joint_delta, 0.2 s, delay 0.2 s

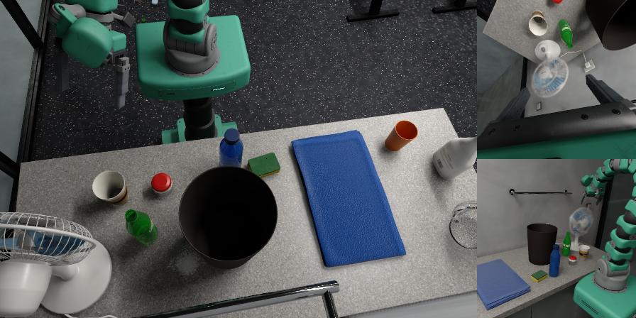R joints 23 -5 5 27 -16 18 10, 411 -212 486, 52 -27 -81, 47 88 1, 110. Torso joints 433. Camera 849 -24 1039, -41 11 -90, 17 98 4

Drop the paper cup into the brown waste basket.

R562501493511488467517500
